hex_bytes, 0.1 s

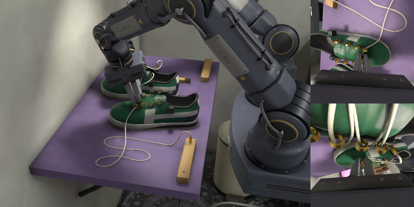R -61 570 957, 28 72 -64, 96 -27 11, 13. L -59 559 910, 27 96 8, -95 28 -11, 5. Base. Camera 645, 0 54 84, 100 0 0

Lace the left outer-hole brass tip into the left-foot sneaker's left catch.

8087FF811800800800E107E87FF80A802829800FFF800800800
